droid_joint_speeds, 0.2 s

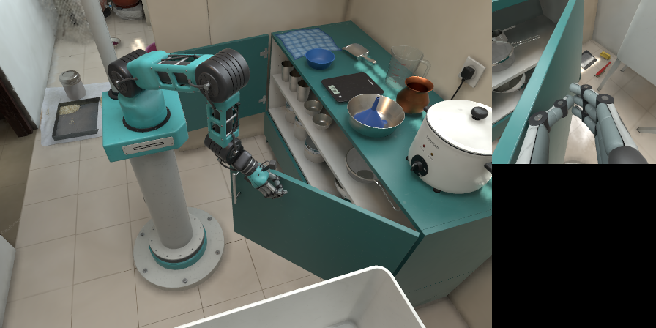R joints 54 65 129 -30 -59 51, 389 -351 221, 63 -45 -64, -57 -82 0, 0, tips 0 -7 121, 19 2 123, 0 4 124, -19 2 123. Camera 92 -972 1093, 19 65 -73, 96 -29 -1

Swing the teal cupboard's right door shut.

[-0.51, 0.09, -0.09, 0.25, -0.19, 0.34, 1.00, 0.000, 0.000, 0.000, 0.000, 0.000, 0.000, 0.000, 0.000, 0.000, 0.000, 0.000, 0.000]
